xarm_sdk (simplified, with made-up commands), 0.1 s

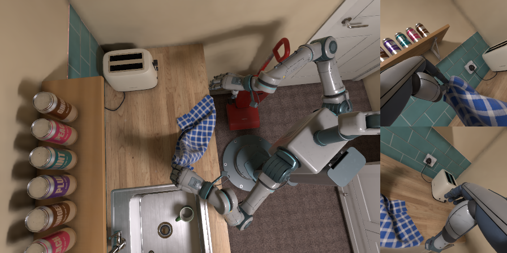R 484 154 459, 18 14 -97, 85 47 23, 93, tips 15 -10 122, 21 103 119, 4 105 123, -13 105 119, -28 102 98. L 364 530 501, 61 21 -77, -72 -25 -64, 0, tips 18 -51 120, 20 -63 122, 3 -47 122, -13 -52 119, -27 -54 107. Camera 313 505 1358, 16 -15 -98, -68 -74 0
right.set_servo_cartesian([483.6, 153.5, 458.9, 166.6, -2.0, 119.7])
right.set_gripper_position(850)
right.move_thumb(14.8, -9.8, 122.0)
right.move_index(21.3, 103.4, 119.0)
right.move_middle(3.9, 105.1, 122.9)
right.move_ring(-12.6, 105.4, 119.5)
right.move_little(-28.4, 101.5, 98.4)
left.set_servo_cartesian([364.0, 529.6, 500.6, -140.0, -0.2, -71.1])
left.set_gripper_position(0)
left.move_thumb(17.8, -50.6, 119.5)
left.move_index(20.2, -63.2, 122.4)
left.move_middle(3.0, -46.9, 121.6)
left.move_ring(-12.5, -52.4, 119.3)
left.move_little(-27.1, -54.0, 107.0)

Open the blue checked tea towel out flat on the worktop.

right.set_servo_cartesian([531.0, 180.8, 471.1, 154.4, -5.2, 117.0])
right.move_thumb(14.8, -9.7, 122.0)
right.move_ring(-12.6, 105.3, 119.5)
left.set_servo_cartesian([364.0, 529.6, 500.8, -140.0, -0.3, -71.1])
left.move_thumb(20.2, -73.8, 104.1)
left.move_index(20.1, -46.1, 117.3)
left.move_middle(4.8, -40.5, 117.6)
left.move_ring(-12.5, -52.7, 119.3)
left.move_little(-27.1, -54.0, 107.4)
